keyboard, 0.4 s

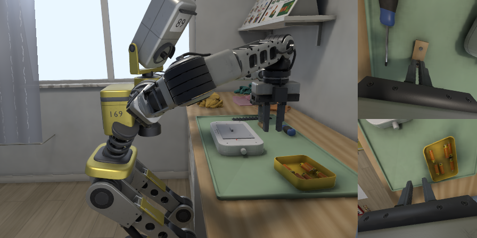R 247 221 692, 0 100 0, 100 0 1, 24. L 380 344 1203, 0 100 0, -100 0 -1, 8. Base. Camera 383, -1 27 96, 100 2 0

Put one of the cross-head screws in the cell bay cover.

L> a11 r46 s25 x8
